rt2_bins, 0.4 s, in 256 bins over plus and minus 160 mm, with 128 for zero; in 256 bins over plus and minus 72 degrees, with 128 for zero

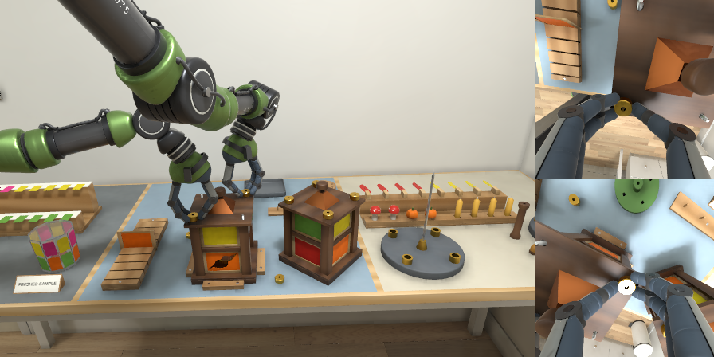R 583 -20 191, 4 -2 -100, 96 -28 5, 15, tips 0 -16 145, 12 16 146, -12 16 146. L 423 -7 190, -3 4 -100, 68 -73 -5, 15, tips 0 17 144, 12 -15 146, -12 -15 146. Base. Camera -35 -636 624, 69 59 -42, 64 -77 -4

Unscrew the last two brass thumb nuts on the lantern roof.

0 127 128 129 128 128 106 217 128 113 134 128 140 132 128 140 132 128 128 129 127 128 105 217 128 142 133 128 116 132 128 116 132 128 128 128
